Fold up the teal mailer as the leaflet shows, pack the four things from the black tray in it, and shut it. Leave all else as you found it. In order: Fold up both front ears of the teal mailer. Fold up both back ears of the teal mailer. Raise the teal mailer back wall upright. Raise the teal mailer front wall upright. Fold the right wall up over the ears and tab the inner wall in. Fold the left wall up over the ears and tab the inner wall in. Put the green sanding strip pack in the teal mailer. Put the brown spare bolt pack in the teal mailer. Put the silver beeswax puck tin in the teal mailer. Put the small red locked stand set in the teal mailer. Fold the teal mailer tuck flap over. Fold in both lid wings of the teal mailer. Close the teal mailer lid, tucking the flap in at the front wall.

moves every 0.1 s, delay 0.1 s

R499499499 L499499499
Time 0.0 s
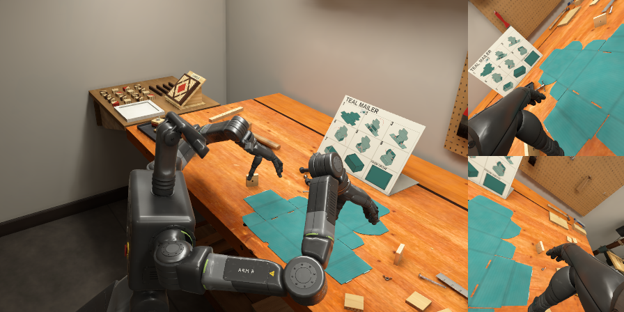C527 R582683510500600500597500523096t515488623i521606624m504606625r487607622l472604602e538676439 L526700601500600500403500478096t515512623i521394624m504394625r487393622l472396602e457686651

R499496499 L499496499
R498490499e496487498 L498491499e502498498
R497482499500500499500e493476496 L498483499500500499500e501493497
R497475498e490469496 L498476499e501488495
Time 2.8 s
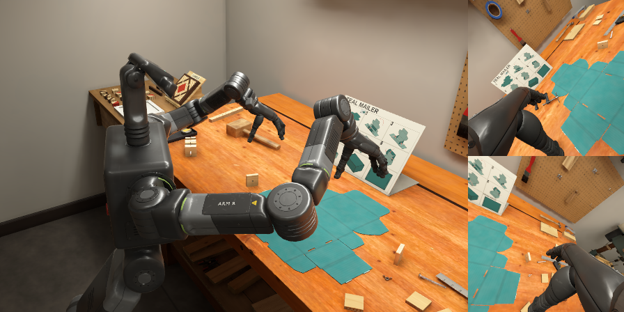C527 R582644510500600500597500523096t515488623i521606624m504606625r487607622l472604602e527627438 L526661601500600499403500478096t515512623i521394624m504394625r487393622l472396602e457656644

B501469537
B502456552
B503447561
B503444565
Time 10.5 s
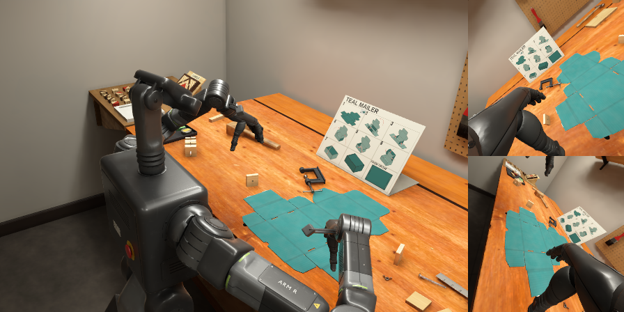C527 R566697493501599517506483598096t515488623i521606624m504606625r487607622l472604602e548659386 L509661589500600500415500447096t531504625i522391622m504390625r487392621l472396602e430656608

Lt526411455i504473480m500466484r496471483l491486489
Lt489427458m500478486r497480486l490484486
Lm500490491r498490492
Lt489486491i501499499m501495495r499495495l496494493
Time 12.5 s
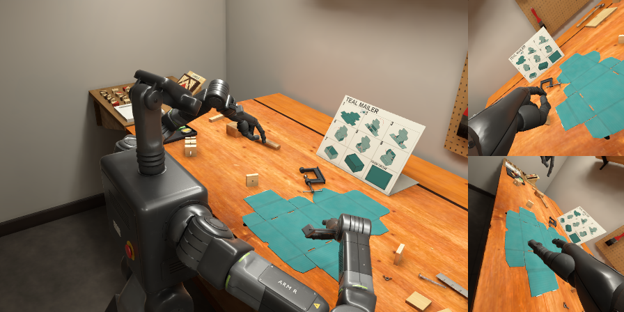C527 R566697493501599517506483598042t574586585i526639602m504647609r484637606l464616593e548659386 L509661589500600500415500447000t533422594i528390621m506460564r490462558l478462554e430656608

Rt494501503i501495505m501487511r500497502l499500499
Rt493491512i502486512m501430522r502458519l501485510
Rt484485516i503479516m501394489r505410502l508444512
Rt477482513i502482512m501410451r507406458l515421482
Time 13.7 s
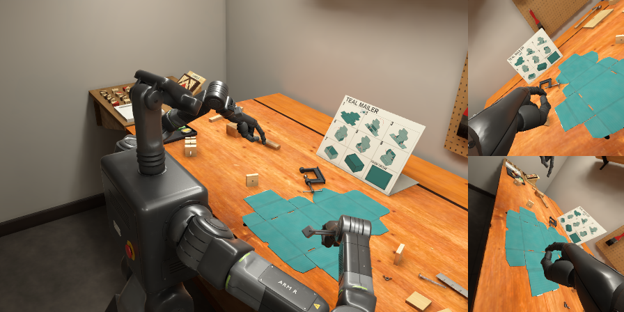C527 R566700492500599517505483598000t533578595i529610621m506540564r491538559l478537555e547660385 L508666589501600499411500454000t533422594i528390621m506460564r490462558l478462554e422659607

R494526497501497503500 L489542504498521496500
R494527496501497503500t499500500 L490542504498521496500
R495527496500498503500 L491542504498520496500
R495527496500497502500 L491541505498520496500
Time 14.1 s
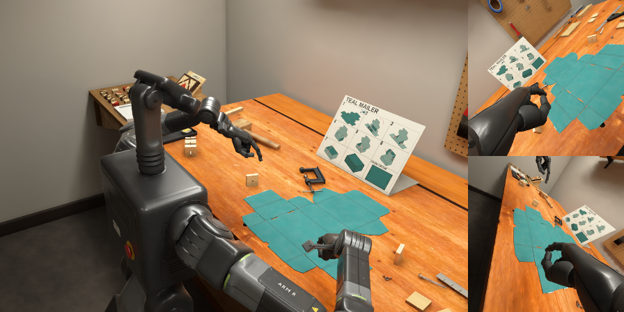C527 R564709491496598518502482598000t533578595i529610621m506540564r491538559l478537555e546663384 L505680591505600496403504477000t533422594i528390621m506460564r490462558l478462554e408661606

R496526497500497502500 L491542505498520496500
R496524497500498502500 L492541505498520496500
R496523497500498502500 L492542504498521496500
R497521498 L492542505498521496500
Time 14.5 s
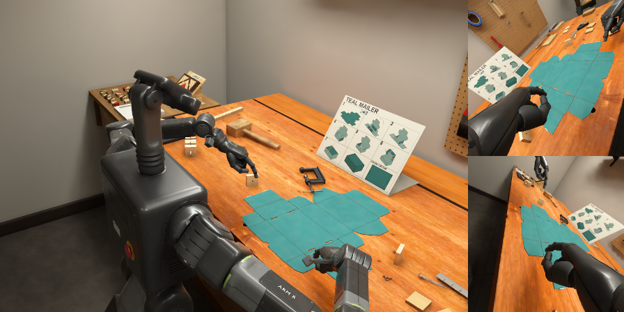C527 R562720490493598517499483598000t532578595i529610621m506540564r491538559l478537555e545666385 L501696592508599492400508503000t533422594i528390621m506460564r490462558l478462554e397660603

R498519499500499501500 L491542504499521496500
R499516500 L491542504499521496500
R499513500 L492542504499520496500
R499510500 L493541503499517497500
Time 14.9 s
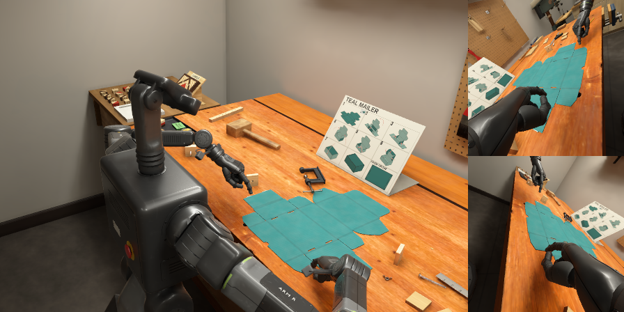C527 R561727489491598517498483598000t532578595i529610621m506540564r491538559l478537555e544669385 L498713593510599488405514529000t533422594i528390621m506460564r490462558l478462554e395663601

R500508500 L495537501499513497500
R500506500 L498532499499509499500e507516497
R500504500e501500501 L500524499e506511498
R499502500e501499501 L501516499
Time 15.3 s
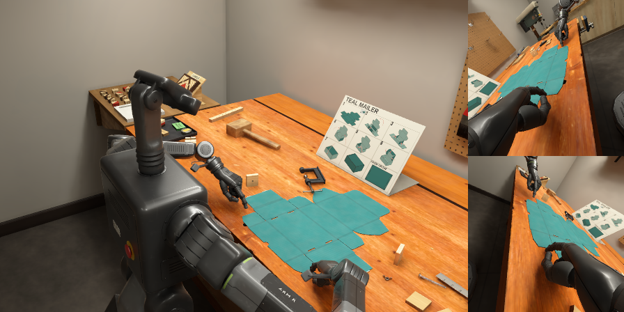C527 R561731489491598517498483598000t532578595i529610621m506540564r491538559l478537555e544671386 L496727594511598484413518546000t533422594i528390621m506460564r490462558l478462554e397671600

R500501500i500499501e501498501 L500508499
hold
R500501500 L500502500501500500500
Ri499499501 Li501501500
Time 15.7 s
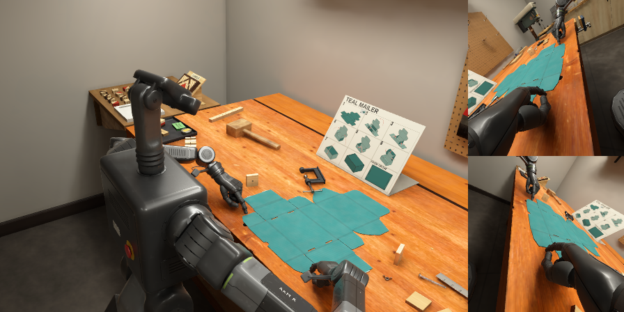C527 R561731489491598517498482598000t532578595i529610621m506540564r491538559l478537555e544670386 L496731594511598483413518547000t533422594i528389621m506460564r490462558l478462554e398673599

L500501500i501501501
L500501499
R498501504i499500500 L502501495i500502501
R496501508i500499500 L504501491i500502500
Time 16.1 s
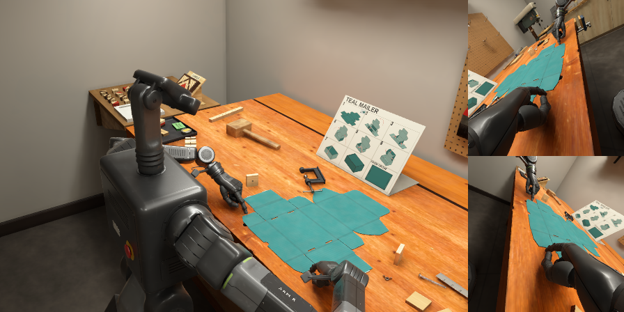C527 R560731490491598518498482598000t532578595i528610622m506540564r491538559l478537555e544670386 L496731594512598484414518547000t533422594i529389621m506460564r490462558l478462554e398673599

R496501508 L504501491i500501500
Li500501500
R498500502 L501500496
R499498502497499499500i502504499 L501498497502500502500i502498500
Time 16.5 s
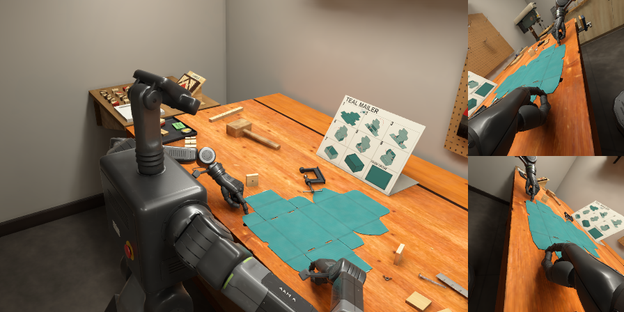C527 R560731491491598518499482598000t532578595i527606623m506540564r491538559l478537555e545671387 L498731592512598484413519546000t533422594i527394622m506460564r490462558l478462554e399673599

R498493502495499498500i503505498 L501493497504500503500
R498487503494499497500 L501488496506501504500i503496499
R497481504492499496500 L502482495508501505500i503495498
R496477506491500495500i503507497 L503477493509500506500i503494498
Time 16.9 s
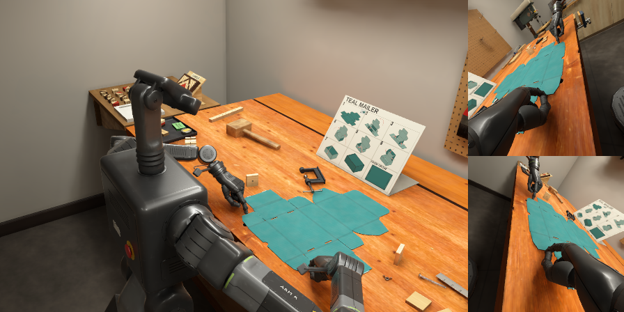C527 R559728492494599513497487599000t532578595i528605623m506540564r491538559l478537555e546670388 L498728592509599489413513547000t533422594i527396624m506460564r490462558l478462554e399672600

R494475509490500495500i503508497 L505474490510500506500i503492498
R493474511490500495500 L506473487510500506500i503489496
R492475513490499494500i504511496 L508475486510501506500i504487495
R492479513491499495500i504512496 L508479486509501505500i504485494
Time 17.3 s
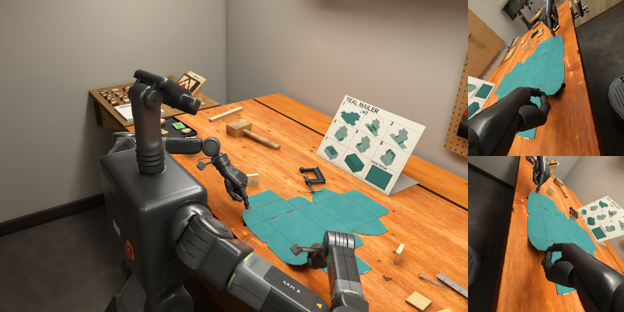C527 R558718494503600499497502600000t532578595i527604623m506540564r491538559l478537555e551667394 L499718589499600503412498548000t533422594i527398624m506460564r490462558l478462554e403668602

R497490504498499499500i504513495 L502490495502501501500i505484494
R504503492506499505500i505514495 L495503506493500496500i505483493
R509522482512500508500i504513494 L490522516486500493500i504484493
R511535480515500509500i503510495 L489535519485500492500i502488494
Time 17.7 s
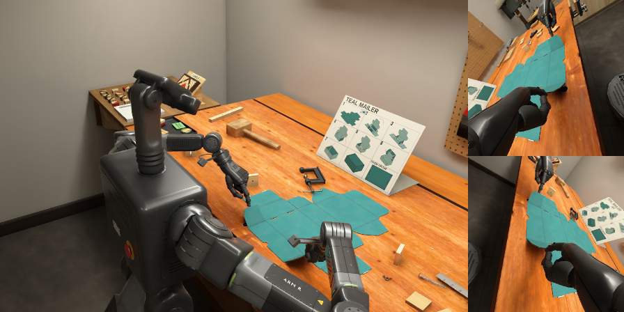C527 R558718493499600503497497600000t532578595i531613620m506540564r491538559l478537555e549667391 L498718590503600498413503548000t533422594i531388620m506460564r490462558l478462554e401667602

R509538485514500507500 L492538515487500493500
R506533492510501505500i501506497 L497533507491500495500i500494497
R503520498506501503500i500502500 L500520501495500497500i500494497
Ri499501500 L501509499i500495498
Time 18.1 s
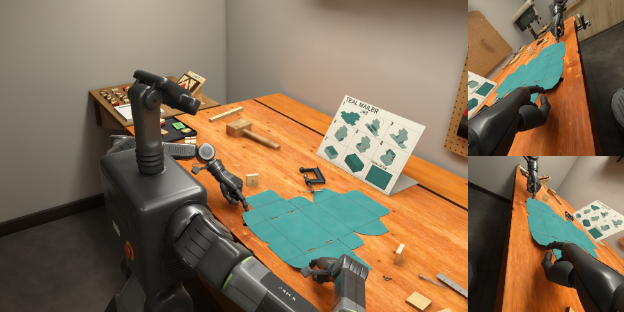C527 R561729489492598516498484599000t532578595i531616618m506540564r491538559l478537555e545669386 L496730594510598485413516547000t533422594i531384618m506460564r490462558l478462554e398671600

Ri500502499 Li500497498
Ri500500499 L501500498500500500500i500498499
Li500501500
L500499499
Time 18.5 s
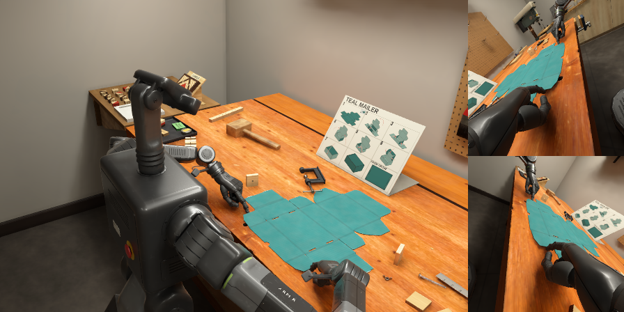C527 R561731489491598518499482598000t532578595i529614619m506540564r491538559l478537555e544670386 L496731594511598484413518547000t533422594i529383618m506460564r490462558l478462554e398673599

Li501501501
R498501503i501501500 L502500497i501501501
R497503507 L506502493i501503501
R497503508i501500501 L507503492i500504502
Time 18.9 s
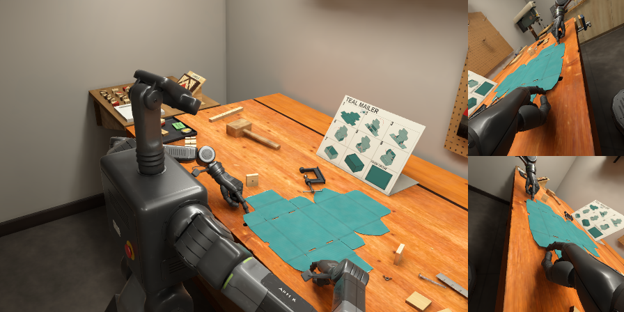C527 R561731490491598518499482598000t532578595i529612620m506540564r491538559l478537555e544671386 L497731593511598484413517547000t533422594i529387620m506460564r490462558l478462554e398673599

Ri501501500 L505502494i501502501
R498500503499499500500i502504499 L502501496i501499500
R498499502498499499500 L501500496501501502500i502497499
R498494503496499498500e506494504 L502495496503501503500
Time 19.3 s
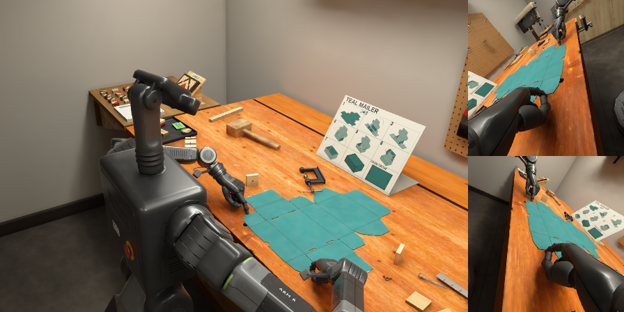C527 R560731491491598518498482598000t532578595i527606623m506540564r491538559l478537555e545671387 L498731592512598484413518546000t533422594i527395623m506460564r490462558l478462554e399674599

R497489503494500498500i503506498 L502490496505501504500i503495498
R497483504492500497500 L502484495507500504500
R496478505491499495500i504510496 L503478494509500505500i504493498
R495475508490499494500 L504475491510501506500
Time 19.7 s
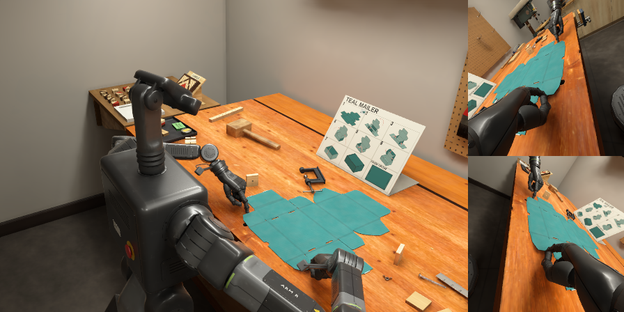C527 R560727492495599510498490599000t532578595i527604624m506540564r491538559l478537555e547669388 L499727591507599491413511547000t533422594i527397624m506460564r490462558l478462554e400672600

R493474511489499494500i505511495 L505474487511501506500i504491497
R492476513490500494500i505512495 L507476485510501506500i504490497
R492479513490500495500 L507479485510501506500i505488496
R496489506496499499500i505512495 L503489492503501503500i505487495
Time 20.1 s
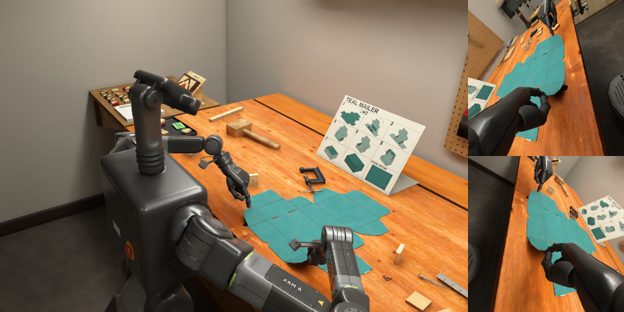C527 R558716495504600496498504600000t532578595i528604623m506540564r491538559l478537555e552666395 L501716588498600506412496548000t533422594i527399625m506460564r490462558l478462554e405669603

R502501494504499504500i505513495 L496501504494501498500i505485494
R508518483512499507500i505514494 L490518515487500494500i505485494
R511533479515500509500i504511495 L488533519485500491500i505486494
R510538483514500507500i502507496 L491538516487500492500i503489495e488508494
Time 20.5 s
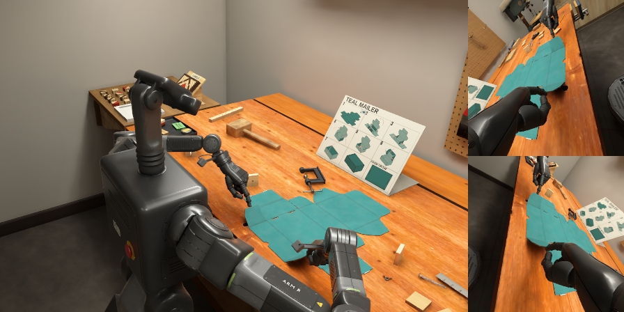C527 R559719492498600505497495600000t532578595i531615619m506540564r491538559l478537555e550666392 L499719591503600496413504548000t533422594i531389621m506460564r490462558l478462554e402668602

R506535490511501506500i501505497 L495535509489500494500i502491495e496511495
R503523497506500503500i501505497 L500523502493500497500i501492496
Ri500501500 L501512499i500494496
Ri500501500 Li500495497
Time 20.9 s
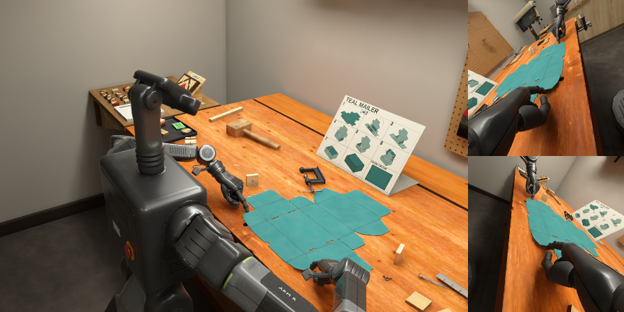C527 R561731489491598517498483598000t532578595i531615619m506540564r491538559l478537555e545670386 L497731594511598484413517547000t533422594i531384619m506460564r490462558l478462554e399672600

R499500501500500500500i500501500 Li500496498
Ri500501500 Li500497498
Li500498499
Ri500500499 Li500501500
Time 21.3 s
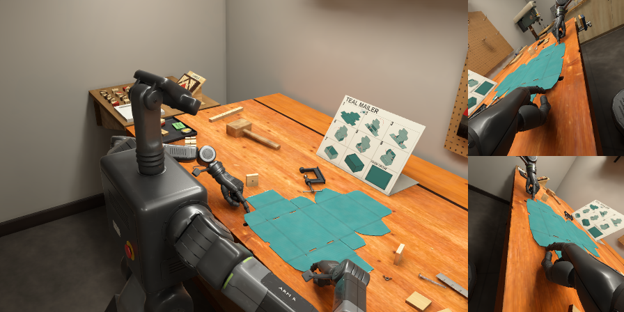C527 R561731489491598517498482598000t532578595i530614620m506540564r491538559l478537555e545670386 L497731594511598484413517547000t533422594i530383618m506460564r490462558l478462554e399672600

R499500502i500499500 L502500497i500503501
R497501506500500500500 L506502494500501500500i500504501
R496502508 L508503492i500504501
R496502507i501501499 L506502493i501500500
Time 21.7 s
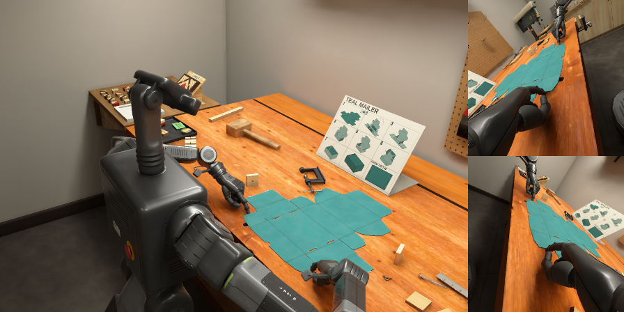C527 R561731490491598517499482598000t532578595i528609622m506540564r491538559l478537555e545670386 L498731593511598484413517547000t533422594i528390620m506460564r490462558l478462554e400673600

R497501504 L502501495501501500500i502499500
R498499502498500500500i503506498 L501500497502501501500
R498496502497499499500i504508498 L501496497503501502500
R498491502495499498500i504509497 L501491496504501504500i503495499
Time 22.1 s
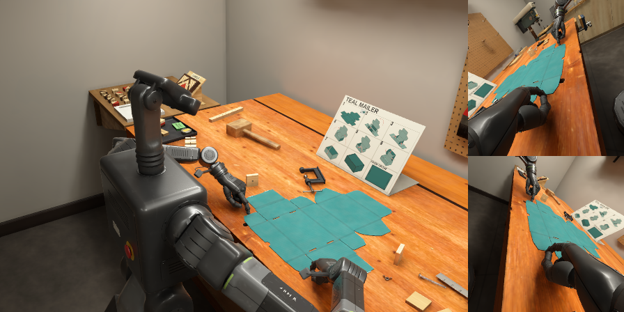C527 R560730491491598517499483598000t532578595i527605623m506540564r491538559l478537555e545671387 L500731592511598485414517547000t533422594i527395622m506460564r490462558l478462554e401673600

R497485503493499497500i504509497 L501485495506500504500i504494499
R496480505491500495500 L502480494508500505500i504492498
R494476508490499495500i504510496 L503477492510500505500
R493475510490499494500i505511496e514492516 L505475489511501506500i504490497
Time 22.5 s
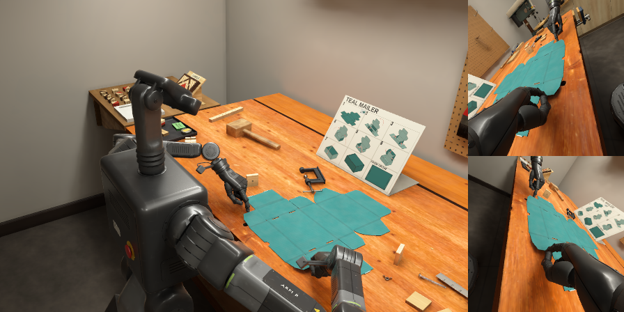C527 R560725492497600508499492600000t532578595i527604623m506540564r491538559l478537555e547669389 L500725591506600493413508548000t533422594i527398624m506460564r490462558l478462554e401670601

R492475512489499494500 L507476486511501506500i504489496
R492478513489500494500i505512495 L508479485510501506500i505488496
R494485510i506515493 L505485489i505485495
R500498498502499502500i506516493 L498497501497501499500i506483494
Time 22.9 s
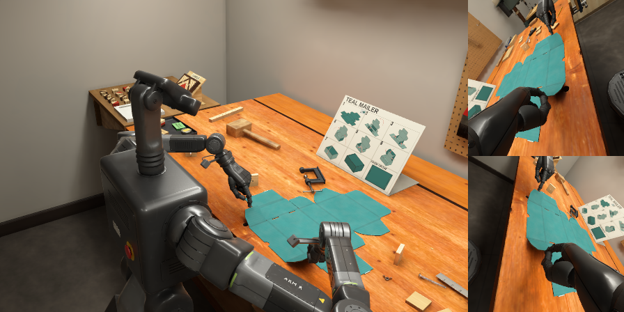C527 R558716495505600496499504600000t532578595i527604623m506540564r491538559l478537555e552666395 L502716588498600507413495548000t533422594i527400624m506460564r490462558l478462554e405668603

R507513485510499507500 L492512512489501495500i506483494
R510530479514499509500i504513494 L488530519485500493500i505484493
R510538481514500508500i502508496 L490538518485500492500i503485492
R507537488512500506500i501506496 L494537511488500494500i502489494
